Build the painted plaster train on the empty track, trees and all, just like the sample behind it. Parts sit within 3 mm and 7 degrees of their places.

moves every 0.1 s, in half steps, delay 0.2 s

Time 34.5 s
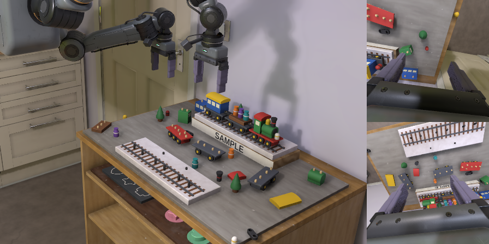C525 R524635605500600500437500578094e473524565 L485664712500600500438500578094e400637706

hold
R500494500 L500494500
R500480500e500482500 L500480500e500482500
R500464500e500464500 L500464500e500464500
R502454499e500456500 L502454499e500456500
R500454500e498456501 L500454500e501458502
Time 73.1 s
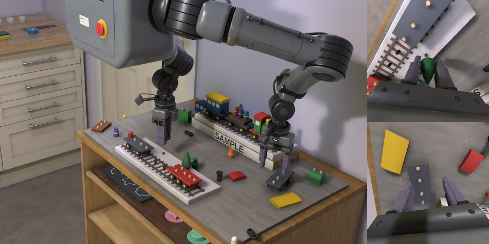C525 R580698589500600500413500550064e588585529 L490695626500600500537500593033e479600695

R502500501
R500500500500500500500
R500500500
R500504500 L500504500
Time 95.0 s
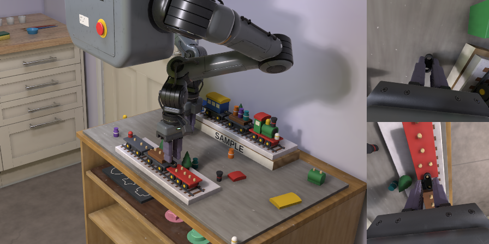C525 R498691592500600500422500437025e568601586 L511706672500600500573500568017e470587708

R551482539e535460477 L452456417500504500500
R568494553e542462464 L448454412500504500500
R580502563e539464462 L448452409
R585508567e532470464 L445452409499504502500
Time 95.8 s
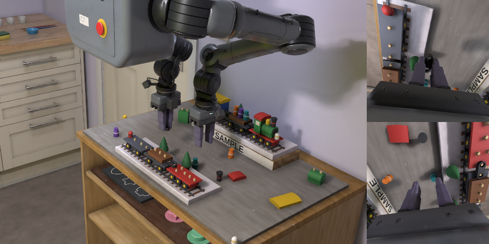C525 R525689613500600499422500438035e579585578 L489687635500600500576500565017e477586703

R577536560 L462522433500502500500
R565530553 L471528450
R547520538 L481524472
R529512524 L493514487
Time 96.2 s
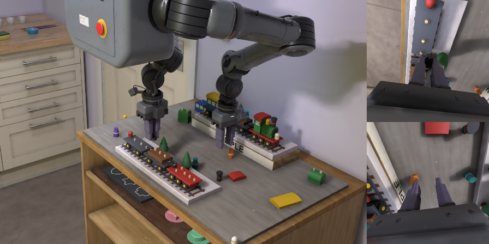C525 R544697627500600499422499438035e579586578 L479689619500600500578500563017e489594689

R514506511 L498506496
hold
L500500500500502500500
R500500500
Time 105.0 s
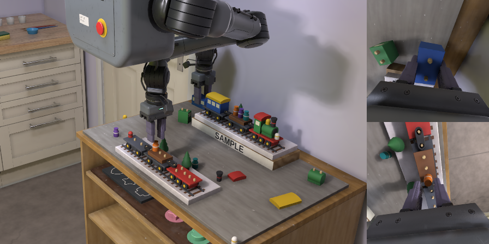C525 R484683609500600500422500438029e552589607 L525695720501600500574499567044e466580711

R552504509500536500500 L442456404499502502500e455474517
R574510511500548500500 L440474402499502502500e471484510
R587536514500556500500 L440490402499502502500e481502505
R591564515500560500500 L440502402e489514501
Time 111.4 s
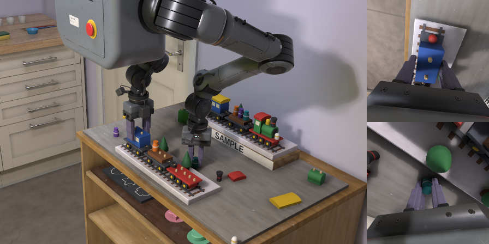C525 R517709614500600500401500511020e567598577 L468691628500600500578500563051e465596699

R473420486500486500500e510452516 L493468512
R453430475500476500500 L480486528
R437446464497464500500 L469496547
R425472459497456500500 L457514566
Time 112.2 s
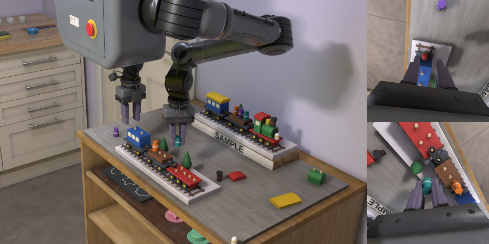C525 R499686604500600500403500475020e564589586 L459685643500600500578500563034e444587711

R485510490499492502500 L453548570e350500481
R497508497 L466534555e403496480
R500504500 L477522538
L490512518
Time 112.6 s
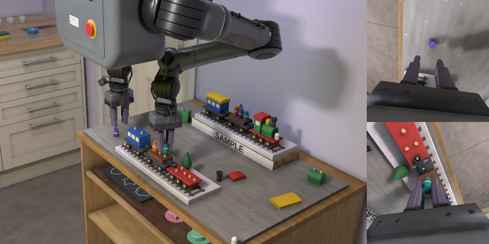C525 R491689600500600500408500460020e559593590 L447697661500600500578500563034e407586712

L496504505
hold
hold
hold
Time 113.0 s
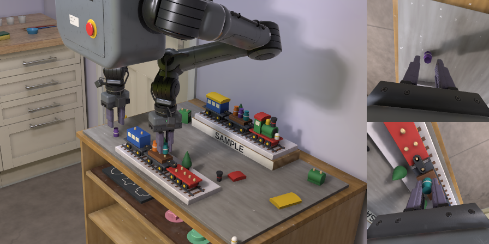C525 R491689600500600500408499460020e559593590 L444700666500600500578500563034e400584711

R500504500
R500508500501498498500
R500512500
R500514500500500500500
R500512500
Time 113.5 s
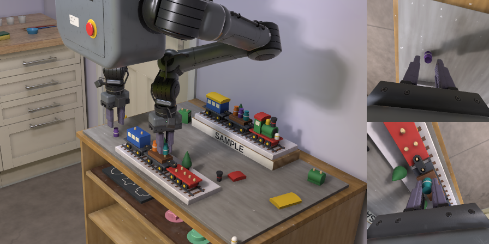C525 R491690600500600500409500460020e559593590 L444700666500600500578500563034e400585711

R500512500
hold
hold
R500502500500500500510
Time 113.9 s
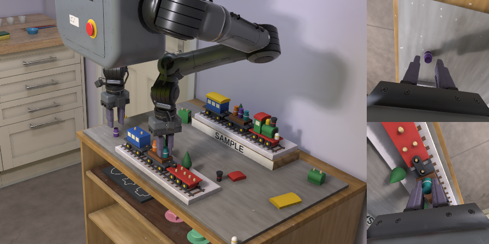C525 R491693600500600500409500459020e558595589 L444700666500600500578500563034e400585711

R500502500500500500509
hold
hold
R500498500
R500486500
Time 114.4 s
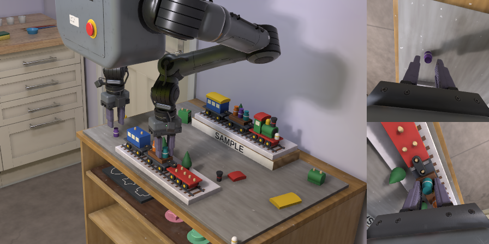C525 R491693600500600500409500460029e558595589 L444700666500600500578500563034e400585711

R500472500
R499456502e504470514
R500446500e501450524
R503460497e500458518
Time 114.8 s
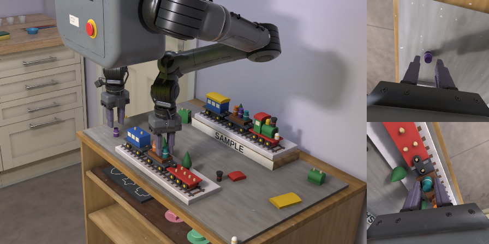C525 R491690600500600500409500460029e559594590 L444700666500600500578500563034e400585711

R506480492
R513492474 L500500500
R527500455
R543510432
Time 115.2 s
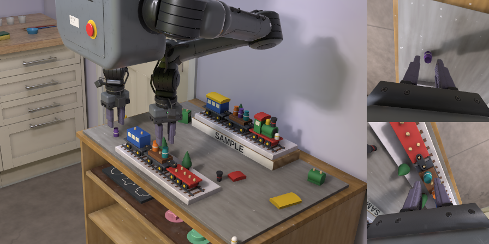C525 R492682599500600500409500459029e560586593 L444700666500600500578500563034e400585711

R553520412
R557526402e561508403
R559526399e562502383
R562526398e560496356
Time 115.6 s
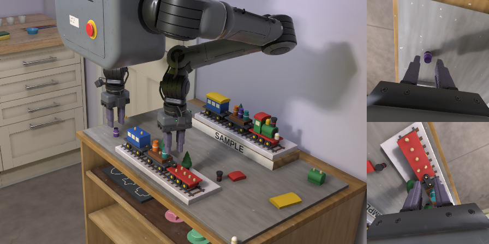C525 R500684585500600500409500460029e569587581 L444700666500600500578500563034e400585711

R559528399e554488335
R552524411e534480337
R546520424e516478335
R544518430e491482320
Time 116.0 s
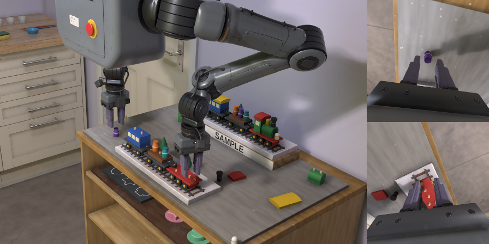C525 R513690562500600500408500460029e581586550 L444700666500600500578500563034e400585711

R544520427e470480305
R543520424e447476318
R548522418e427470330
R555526410e411464340
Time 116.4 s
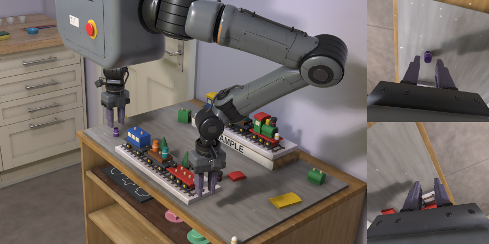C525 R523694545500600500408500460029e580582511 L444700666500600500578500563034e400585711

R557526405e412464377
R552522411e429466416
R543518432
R527512455
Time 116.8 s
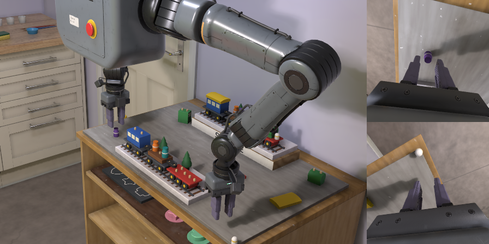C525 R534700526500600500408500460029e562575478 L444700666500600500578500563034e400584711

R516508477
R505504491
hold
R500500500
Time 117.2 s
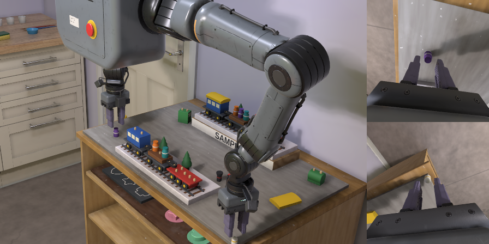C525 R541703514500600500409500460029e555571470 L444700666500600500578500563034e400585711

hold
hold
R500510503 L501518498
R500522503 L503536500
R502526501 L503542500
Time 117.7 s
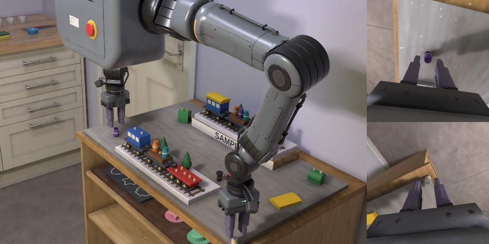C525 R541703514500600500409500460029e555571470 L444700666500600500578500563034e400585711

R499524502 L500538500
R498520499 L500528500
R500514500500500500483e503510505 L500518500500500500480
R500508500
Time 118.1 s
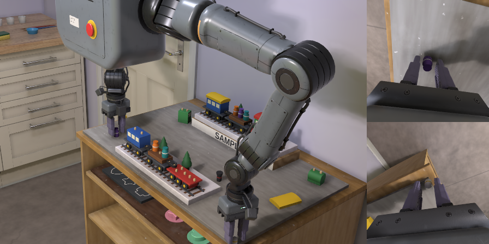C525 R541709515500600500409500460029e559574475 L444709666500600500578500563034e404589710

hold
hold
L500500500
hold
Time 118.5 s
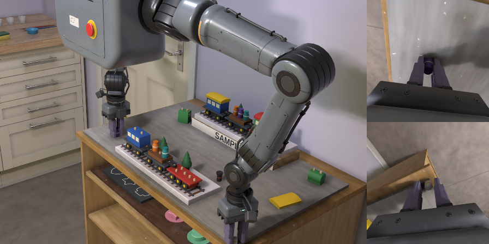C525 R541710515500600500409500459021e560576476 L444711666500600500578500563020e405591710

R500498500 L500498500500500500493
R499488502500500500496 L501486498500500500504
R497478507 L505470494
R488476524 L514450480
R480476543e502506504 L526434465e525490510
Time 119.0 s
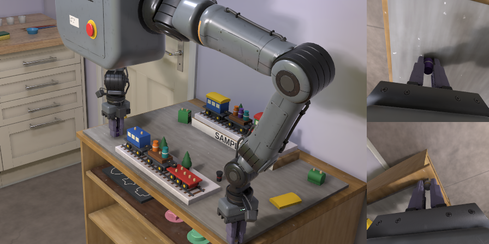C525 R541709515500600500409500459016e559575475 L444709666500600500578500563020e404590710

R470474566 L540428445e564504513
R459472582 L551430428e605520510
R456470596 L558430419e646528500
R452470600 L564430415e678526484
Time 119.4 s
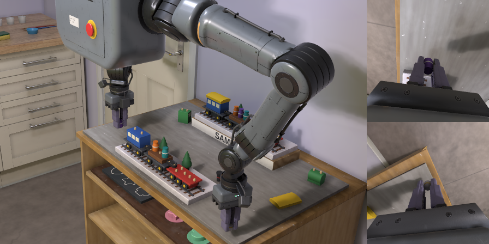C525 R536703524500600500409500460015e560577476 L450696658501600500578500563020e410589712

R449470601 L563450412e697516464
R452468600 L562472411e704492442
R453470596 L561488413e690474422
R457474588 L562498414e665460408
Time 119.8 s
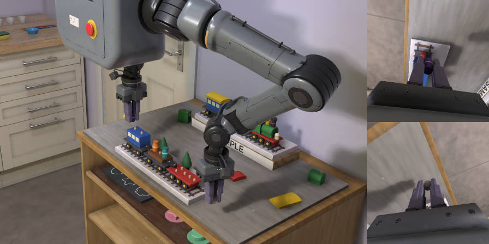C525 R526697546500600500409500459015e571589494 L463682639501600500578500562020e446593708

R465486572 L561502413e635464401
R477498551e501524597 L561500413e609468401
R484506526 L553502419e576482413
R493508512 L544502433e546498434
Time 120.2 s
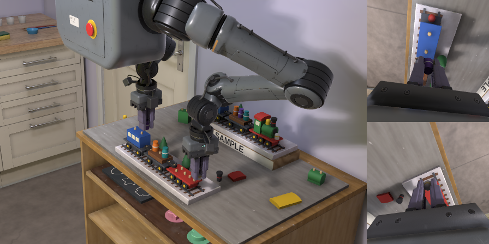C525 R517691566500600500409500459015e577600525 L477681620500600500578500563020e484586688

L532508454
L519514474
L507510488
hold
